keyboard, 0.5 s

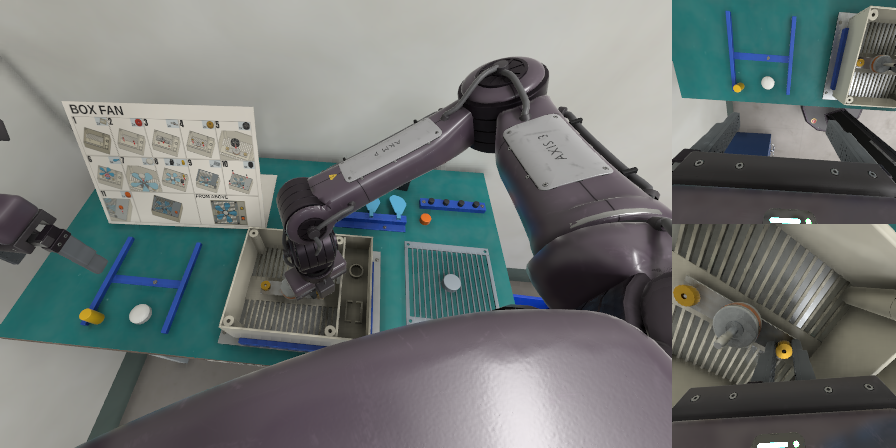R -37 611 214, 0 100 0, 85 0 53, 19. L -380 353 166, 0 100 1, 99 0 -11, 110. Base. Camera 651, 0 85 53, 100 0 0

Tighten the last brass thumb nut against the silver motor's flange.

R> d1 e61 x19
